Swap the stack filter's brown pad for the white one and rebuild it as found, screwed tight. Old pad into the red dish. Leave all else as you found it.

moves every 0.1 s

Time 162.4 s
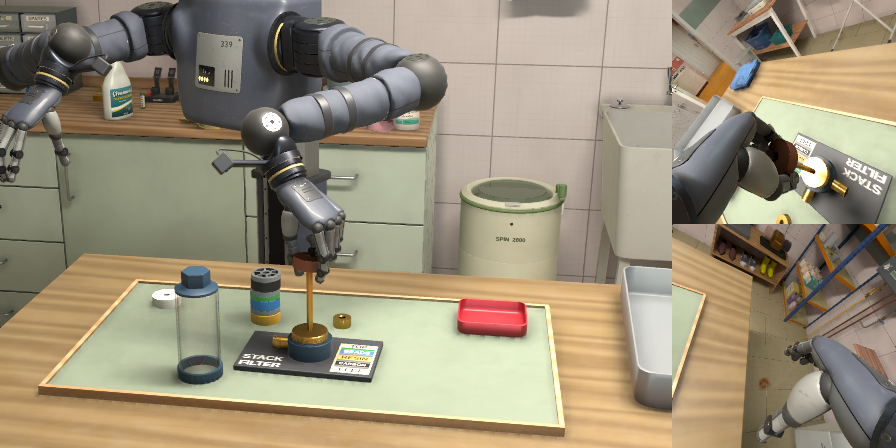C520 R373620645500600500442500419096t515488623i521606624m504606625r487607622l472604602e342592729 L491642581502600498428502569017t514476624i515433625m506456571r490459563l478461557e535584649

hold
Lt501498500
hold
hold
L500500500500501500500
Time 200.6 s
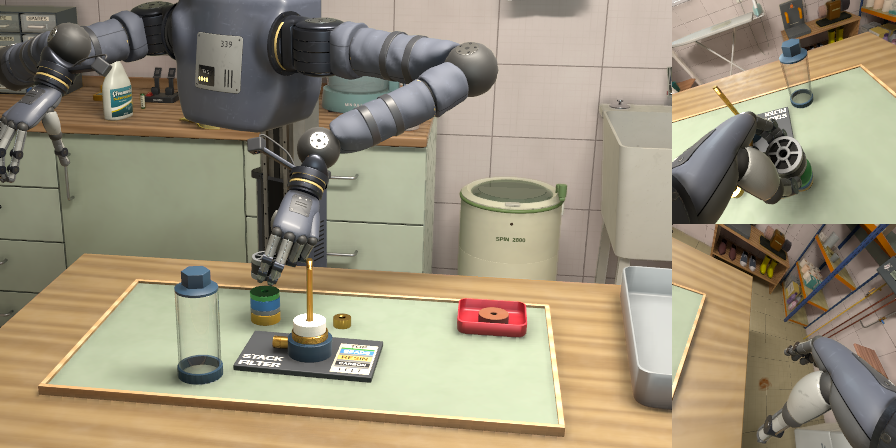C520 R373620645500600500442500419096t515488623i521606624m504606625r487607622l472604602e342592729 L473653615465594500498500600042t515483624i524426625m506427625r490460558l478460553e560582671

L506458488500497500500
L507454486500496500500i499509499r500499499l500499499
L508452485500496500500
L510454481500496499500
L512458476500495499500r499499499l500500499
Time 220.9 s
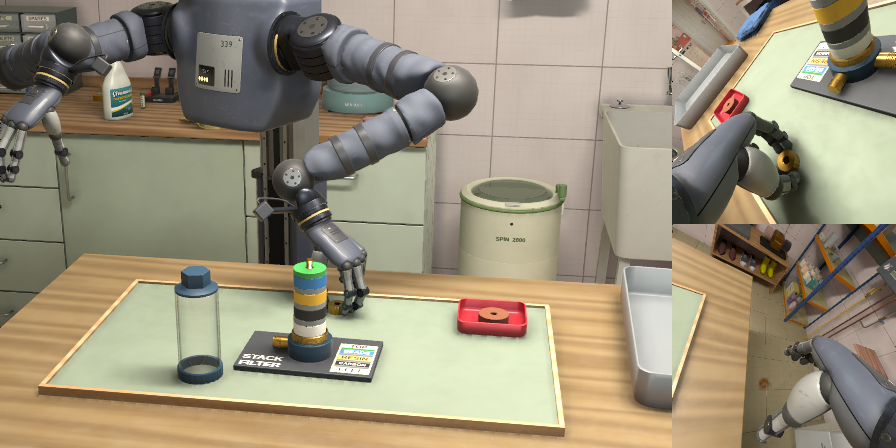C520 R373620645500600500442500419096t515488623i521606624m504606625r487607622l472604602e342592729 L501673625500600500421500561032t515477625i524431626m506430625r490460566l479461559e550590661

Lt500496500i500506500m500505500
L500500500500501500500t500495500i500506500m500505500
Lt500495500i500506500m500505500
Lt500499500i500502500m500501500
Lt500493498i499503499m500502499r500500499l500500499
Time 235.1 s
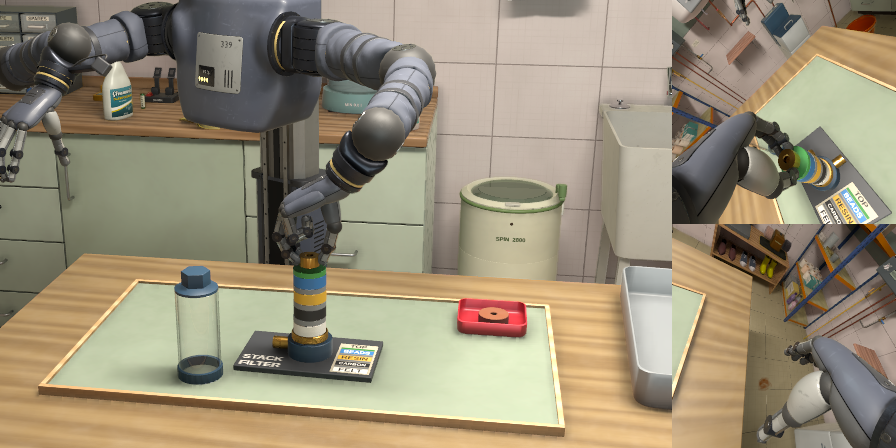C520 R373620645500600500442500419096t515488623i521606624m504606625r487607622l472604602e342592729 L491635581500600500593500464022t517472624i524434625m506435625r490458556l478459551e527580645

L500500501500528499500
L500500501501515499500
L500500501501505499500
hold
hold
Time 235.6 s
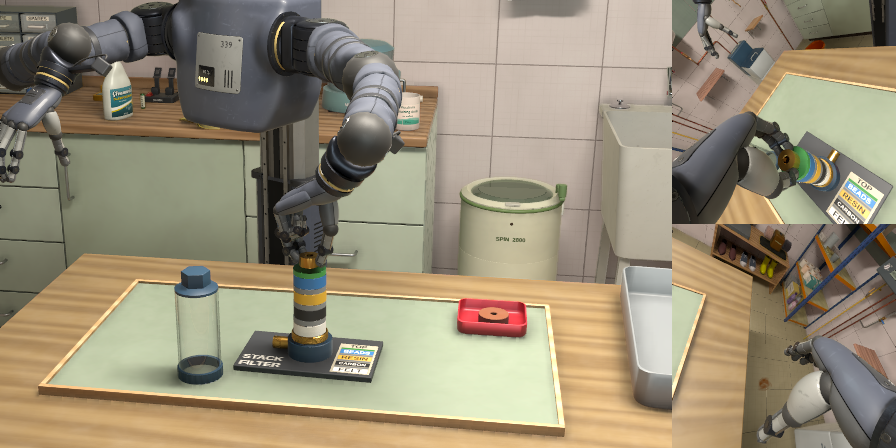C520 R373620645500600500442500418096t515488623i521606624m504606625r487607622l472604602e342592729 L491635581499600500581500442023t516472624i524435625m506435625r490457556l478459551e515581640

hold
hold
hold
L501500500
hold
hold
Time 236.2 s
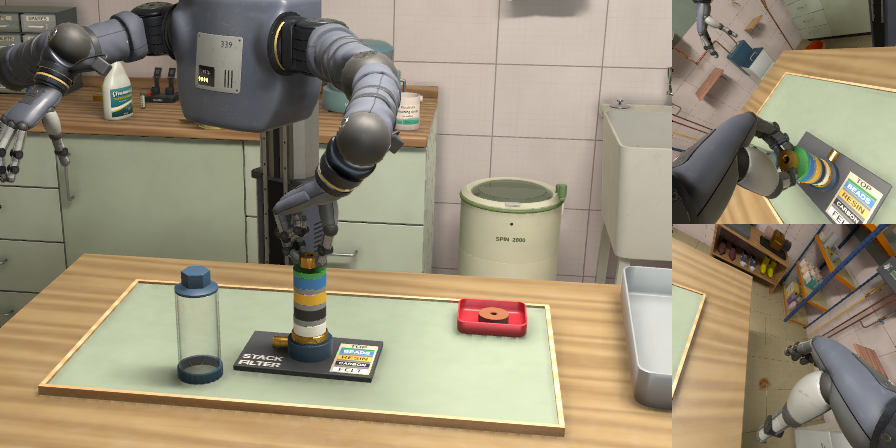C520 R373620645500600500442500419096t515488623i521606624m504606625r487607622l472604602e342592729 L491635581500600500581500441023t515472624i524435625m506435625r490457556l478459551e514581640

Lt499490498i499505499m500505499
L500500500500499500500t500498500i500501500m500501500
Lt500501500i500499500m500499500
L500501500500499500500t500502500i500498500m500498500
L500501500500490500500t500503500i500496500m500497500
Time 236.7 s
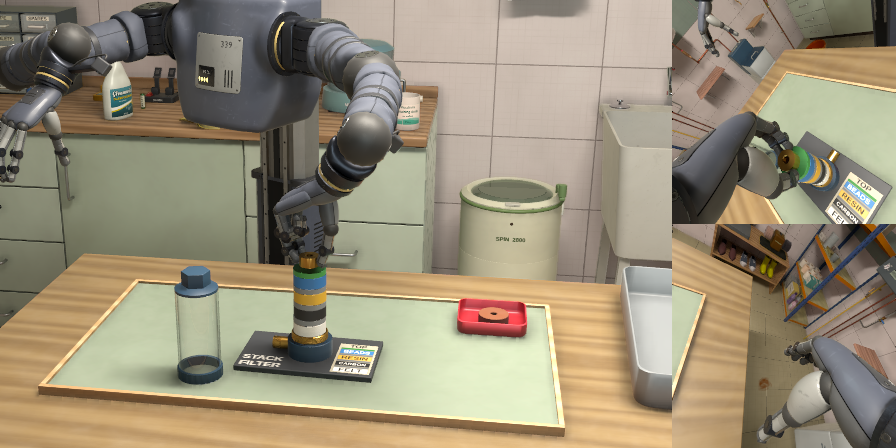C520 R373620645500600500442500419096t515488623i521606624m504606625r487607622l472604602e342592729 L491635581500600500583500444027t515475624i524433625m506433626r490457556l478459551e515581640

Re500500500 L500501500500478500500t500505500i500494500m500494500r500501501l500500501e538494513
L502499501500464500500t500506500i500494500m500494500r500502504l500501503
L502499501500454500500t500504500l501503504
L500498501499450500500r500501507l501502505
L499498501499449501500r500501505
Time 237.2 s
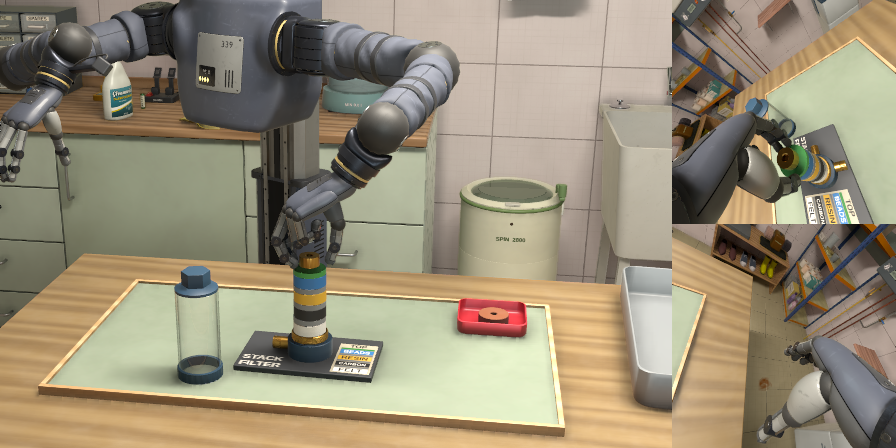C520 R373620645500600500442500418096t515488623i521606624m504606625r487607622l472604602e342592729 L491635581501600501599498515039t515480624i524426625m506427626r490459562l479461556e540579652

L498499501499452501500r500501504l500500502
L499500500499457501500r500500502l500500502
L499500500499460500500r500500502
L500500500500461500500l500500502
L499499500500461501500
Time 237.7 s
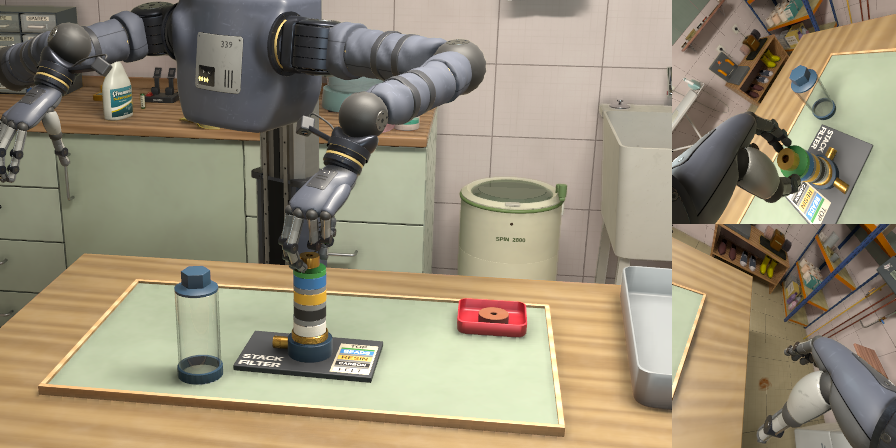C520 R373620645500600500442500419096t515488623i521606624m504606625r487607622l472604602e342592729 L491636581501600501560499580039t515480624i524426625m506427626r490460565l478461559e553580663

L499499500500461501500l500500501
L500499500500460500500
Re500500499 L500499499500459500500e491494491
L500500499500455500500
L500499499499450499500
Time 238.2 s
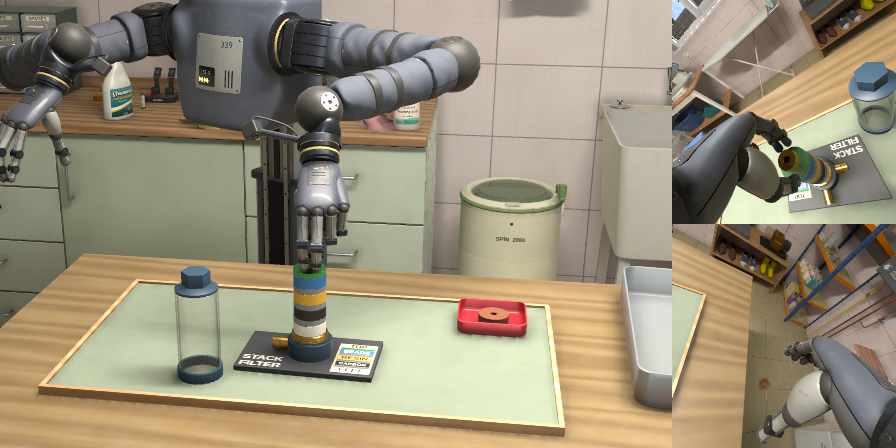C520 R373620645500600500442500419096t515488623i521606624m504606625r487607622l472604602e342592729 L491635581499600500487499599039t515480624i524426625m506426626r490460566l478461559e550578660

L500501500500447499500
L499500500500446499500
L499500500500445499500e456490472
L500500500501445500500
L500500500501446500500
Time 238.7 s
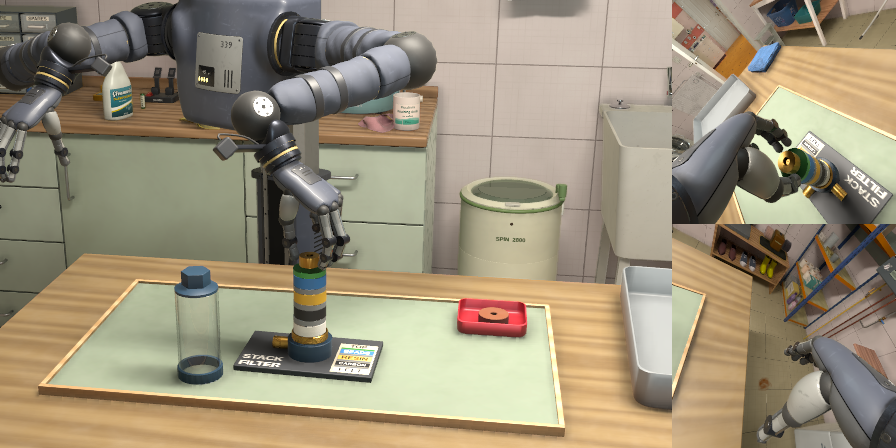C520 R373620645500600500442500419096t515488623i521606624m504606625r487607622l472604602e342592729 L491635581499600499410500543039t515480624i524426625m506426626r490460566l478461559e530574646

L500501501501446500500
L500500501501446500500
L499500501500447500500e456505487
L499501501500455499500
L500500500500466499500t500498500i500502500m500502500e468502494
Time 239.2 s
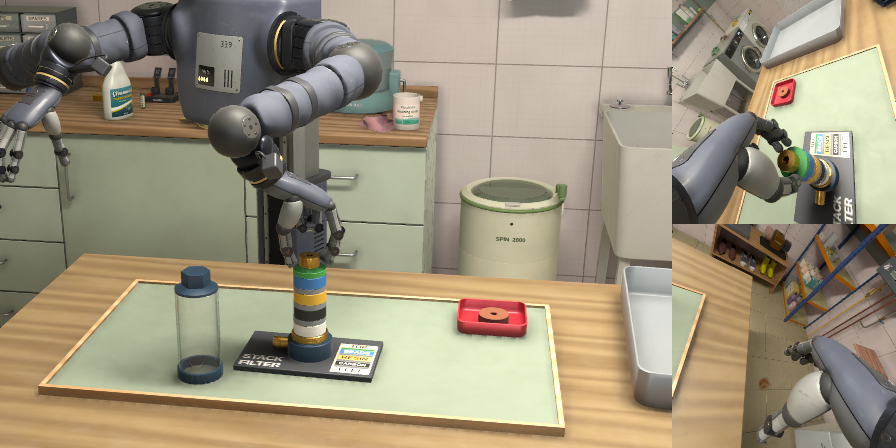C520 R373620645500600500442500419096t515488623i521606624m504606625r487607622l472604602e342592729 L491635581500600500411500454039t515480624i524426625m506427626r490460566l478461559e508577639

L501500500500479500500t500495500i500505500m500506500
L501499500500491500500
Lt500495500i500505500m500506500
Lt500496500i500505500m500506500
Lt500501500i500505500m500506500
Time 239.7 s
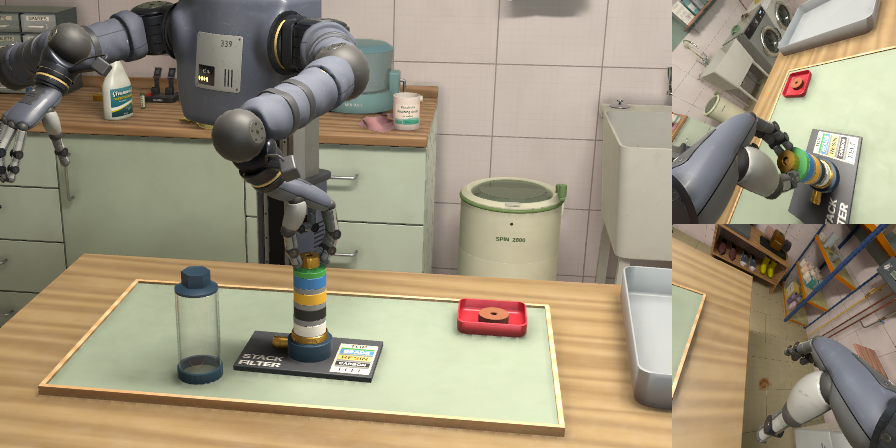C520 R373620645500600500442500419096t515488623i521606624m504606625r487607622l472604602e342592729 L491635581500600500418501443026t515475625i524434625m506435626r490460566l478461559e502578638

L500499500500501500500i500505500m500501500
L500499500500509500500i500506500e507493502
L499500500500520500500t500494499i499502499m500504498
L499500500500533501500t501488498i499504498m500507497r500500498l501499498
L500500499500545501500t501487497i499505498m500508497r500500497
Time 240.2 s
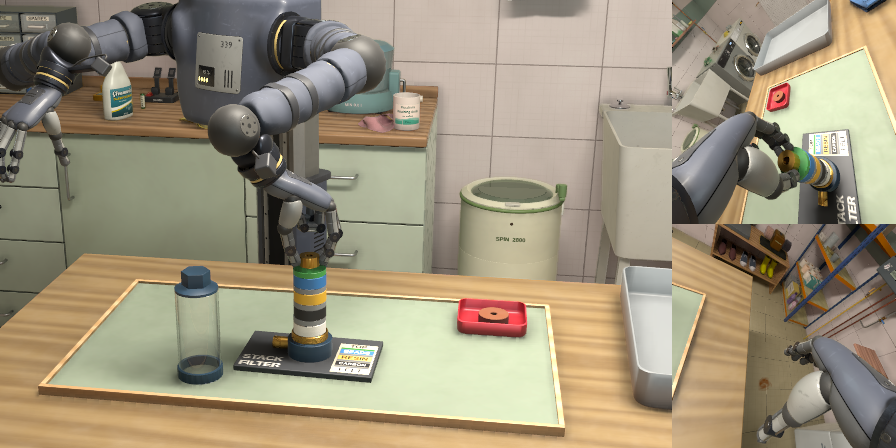C520 R373620645500600500442500418096t515488623i521606624m504606625r487607622l472604602e342592729 L491635581500600500403500476024t516474624i524435625m506436626r490460565l479461558e509574639

L500500500500552500500i499507498l501499497e541488512
L500499500500553500500t500488497r500500497
L500500500500553500500t500486497i499507498m499508497r500500497l500500498
L500500500500553501500t500484496i499508498m499509497r500500497l500500498
L499499500500553501500r500500497l500500498
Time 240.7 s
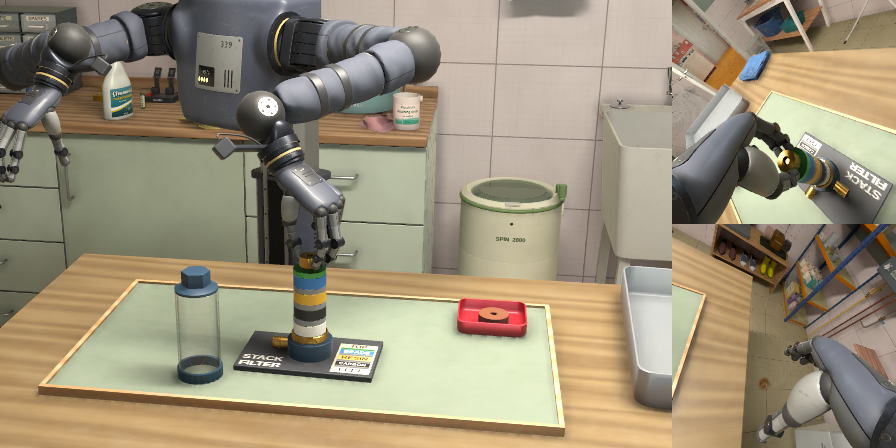C520 R373620645500600500442500419096t515488623i521606624m504606625r487607622l472604602e342592729 L491635581500600500427500568022t516474624i524436625m506437625r490460560l479460554e532572648

L499499501500553500500l500499498e542508526
L500500501500553500500r500499497l500499498
L500500501500553500500
L500500501500550501500
L500500501500545501500t499485496r499499499l500499498
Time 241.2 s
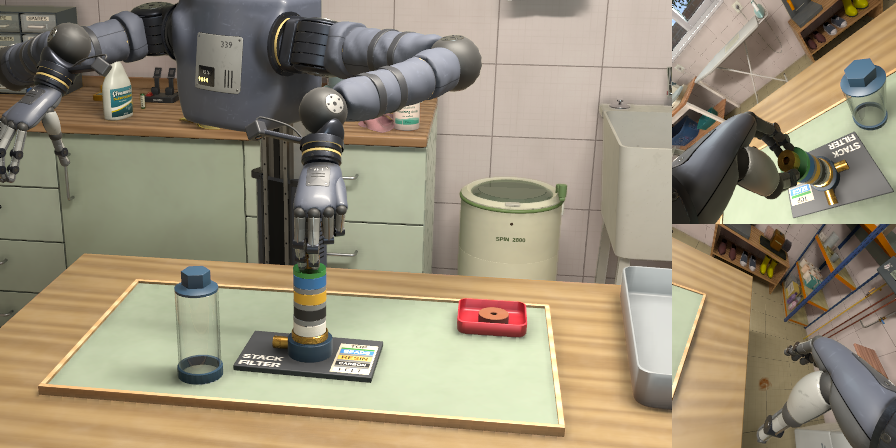C520 R373620645500600500442500419096t515488623i521606624m504606625r487607622l472604602e342592729 L491635581500600500513500599022t516474624i524436625m506437626r491459557l479459552e551578661

L500500501500542500500
L500500501501539500500
L501500501501537500500m500509496r500498499
L501500501501537501500
L501500501501537501500e489496490
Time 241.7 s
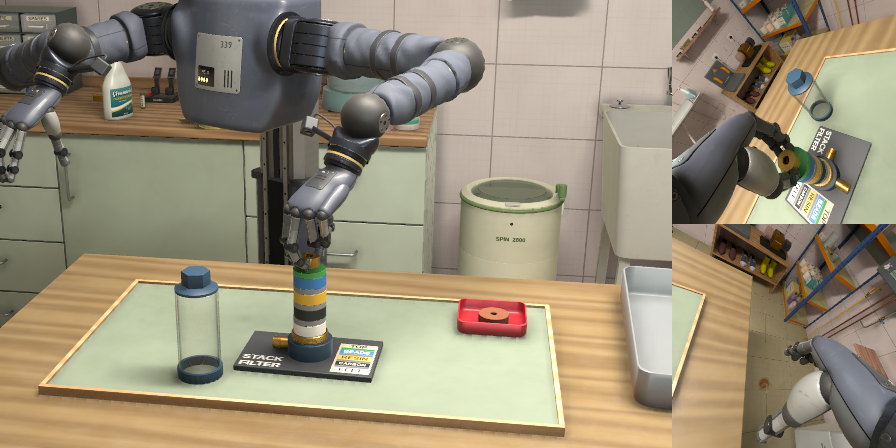C520 R373620645500600500442500419096t515488623i521606624m504606625r487607622l472604602e342592729 L491636581501600500575500566022t516473624i524436625m506437626r490457556l478458550e553579663

L501500501501538500500
L501500501501541500500
L501500501501547500500
L501500500502551500500
L501500500502552500500t498486496i498509497
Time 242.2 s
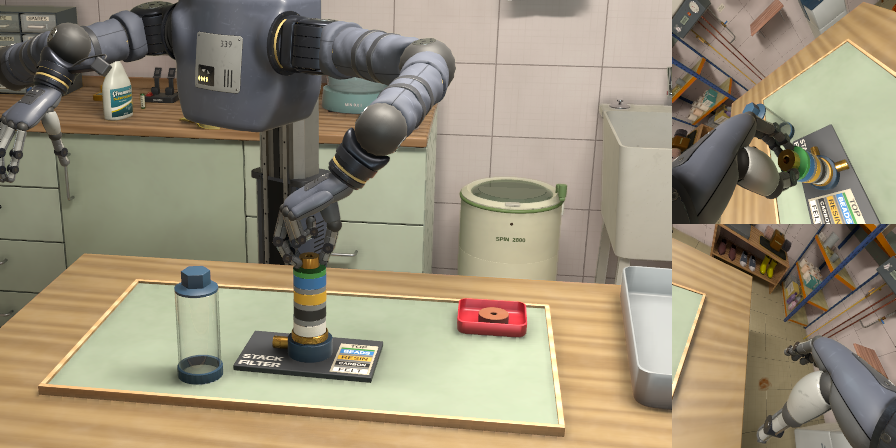C520 R373620645500600500442500419096t515488623i521606624m504606625r487607622l472604602e342592729 L491636581501600499599499489022t516473624i525435626m506436626r490457556l478458550e539578651

L501500500501548501500
L501500500501539500500
L501500501501527500500
L501500501502513500500
hold
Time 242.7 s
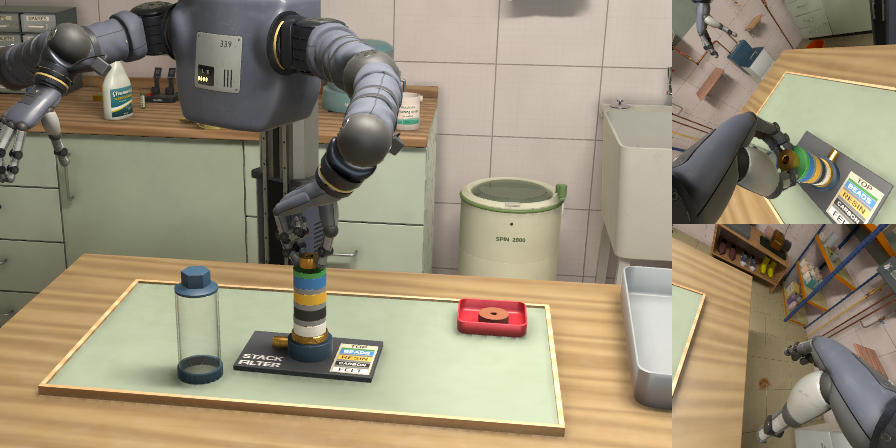C520 R373620645500600500442500418096t515488623i521606624m504606625r487607622l472604602e342592729 L491636581499600500581500441022t516473624i524435625m506436626r490457556l478458550e515581640

L501499500501500499500
hold
L501500500500500500500
hold
hold
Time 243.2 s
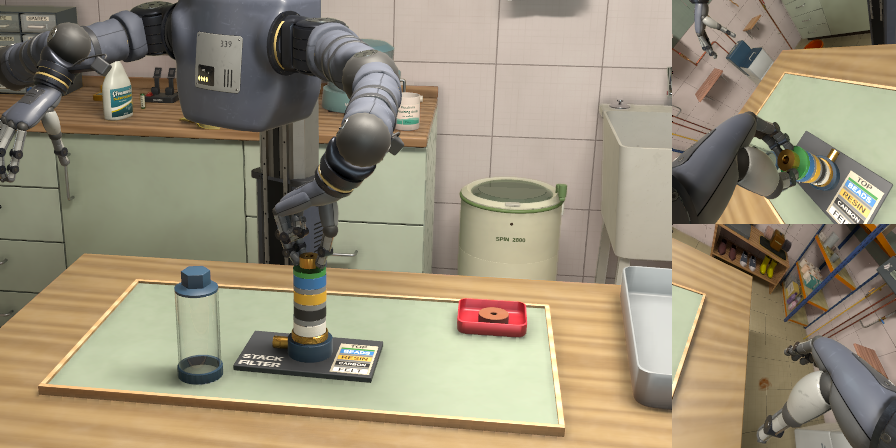C520 R373620645500600500442500419096t515488623i521606624m504606625r487607622l472604602e342592729 L491636581500600499581500441022t515473624i524435625m506436626r490457556l478458550e515581640

hold
L501500500501499500500t498491497i499506498m500508497
L501500500501498499500t499497499i500502499m500502499
L501500500501499499500t500501500i500499500m500499500
L501499500501498500500t500502500i500498500m500498500
L500500501501489500500t500504500i500497500m500498500
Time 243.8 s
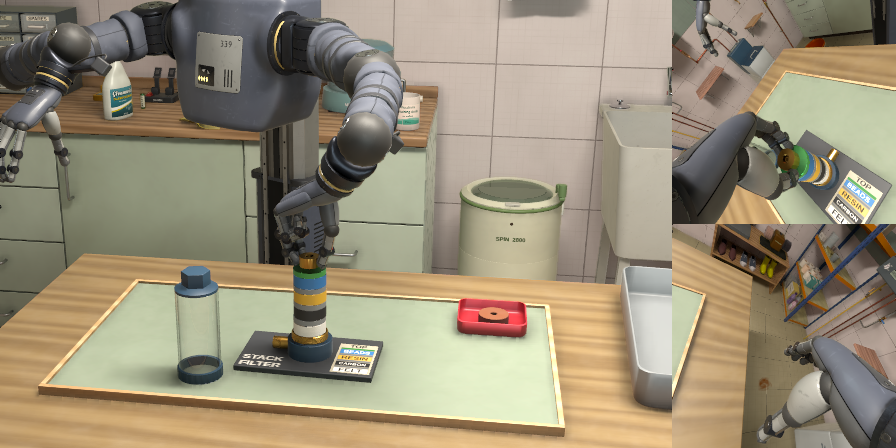C520 R373620645500600500442500419096t515488623i521606624m504606625r487607622l472604602e342592729 L491636581500600499583499444027t515474624i525432626m506433626r490457556l478458550e515581640

L500500501501477500500t500505500i500496500m500496500
L501499501501464500500t500505500i499493500m500492499r500501502l500501501
L500499501500454500500i499495500m500494499r500502506l501502505
Re500500500 L499499502500450501500i499498500r500502504l501503505e555495533
L498499502500449501500m501500500r500502506l501502506
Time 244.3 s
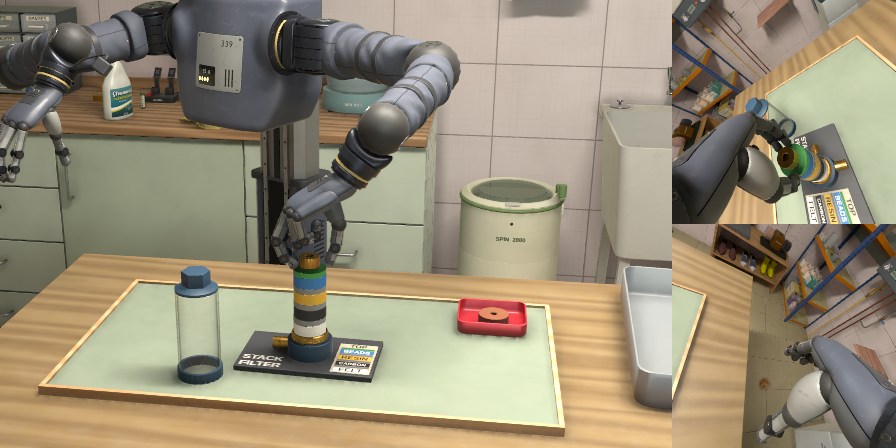C520 R373620645500600500442500418096t515488623i521606624m504606625r487607622l472604602e342592729 L492636581501600500599499515039t515479624i524426626m506425625r490459561l479461555e541579652

L498499501500452501500m500501500r500501505
L499499501500456501500l500500503
L499500500500460501500
L499500500500461501500r500500501l500500501
L499500500500461500500r500500501l500500501
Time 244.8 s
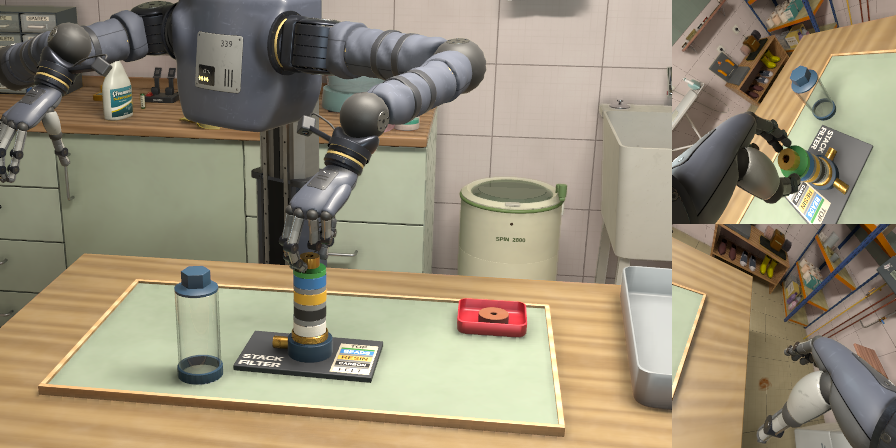C520 R373620645500600500442500419096t515488623i521606624m504606625r487607622l472604602e342592729 L491636581500600501560499580039t515480624i523426626m506426625r490460565l479461559e553579663

L499500500500461500500
L500500500499460500500
L500500500499459500500
L500500499500455500500e483494484
L500499499500450500500
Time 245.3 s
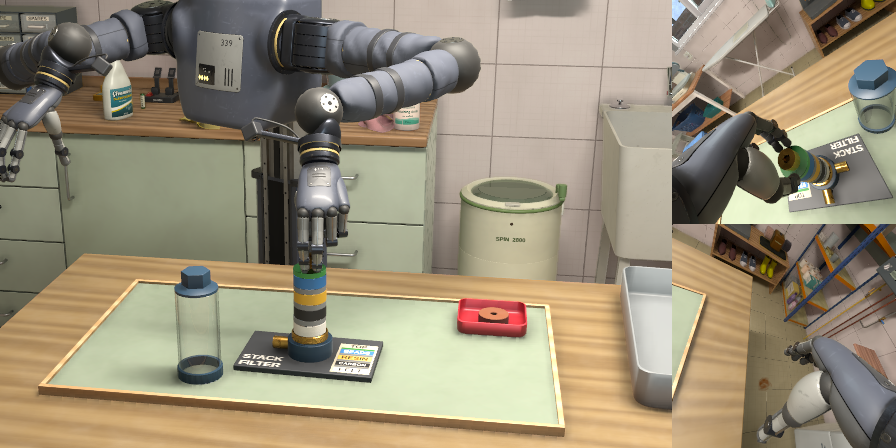C520 R373619645500600500442500419096t515488623i521606624m504606625r487607622l472604602e342591729 L491636581500600500487500599039t515480624i523426626m506426625r490460566l478461559e550578660

L499499499500447499500e466491473
L499500500500446499500
L500499499500445499500
L500500500501445500500e454495474
L500500501501446500500
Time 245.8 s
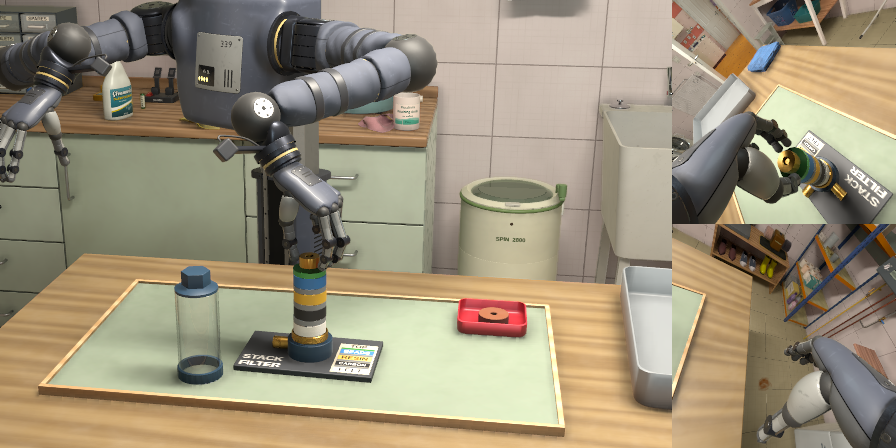C520 R373620645500600500442500419096t515488623i521606624m504606625r487607622l472604602e342592729 L491635581499600499410500543039t515480624i523426626m506426625r490460566l478461559e530575646

L500500501501446499500
L500501500501446499500
L499500500500447500500e456507487
L499500501500455500500e462502492
L500500501500466500500t500499501i500502500m500501500e470498495
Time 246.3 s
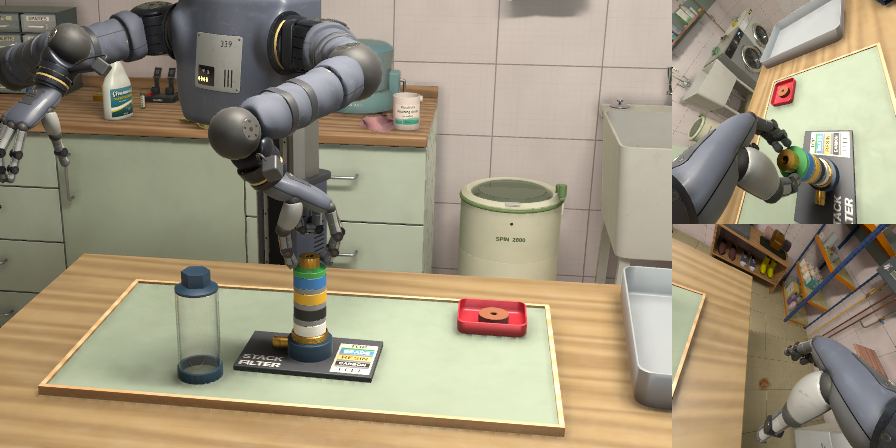C520 R373620645500600500442500419096t515488623i521606624m504606625r487607622l472604602e342592729 L491636581500600500411500454038t515480624i523427626m506426625r490460566l478461559e508577639

L501498500500479500500t500496501i500505500m500505500
L501499500500491500500i500505500
Lt500495500i500506500m500505500
Lt500494500i500506500m500505500
Lt500499500i500506500m500505500
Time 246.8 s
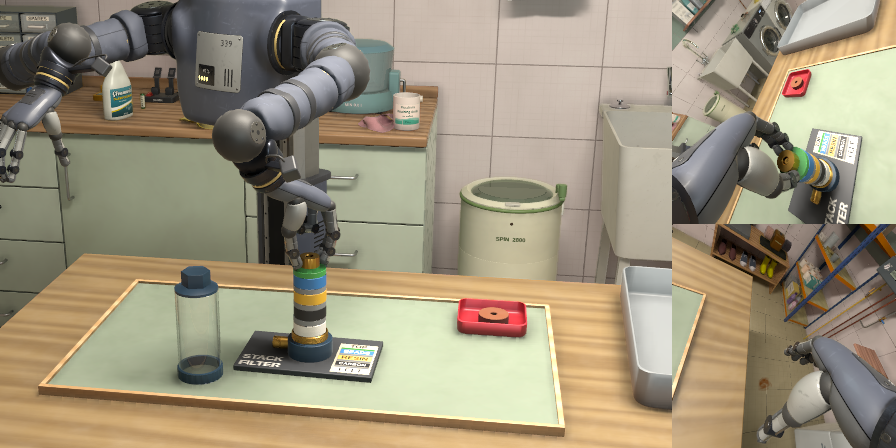C520 R373620645500600500442500419096t515488623i521606624m504606625r487607622l472604602e342592729 L491636581500600500418500443026t515475625i524434626m506434625r490460566l478461559e502578638

L500499500500501500500i500503500m500505500
L500499500500509500500t500496499m500501500
L500500500500520500500t501488497i499505498m500502498r500500499l501500499e515491502
L500500500500533500500t501482495i499508497m500505497r500500497l501500497
L500500500500545500500t501481495i499509497m500507497
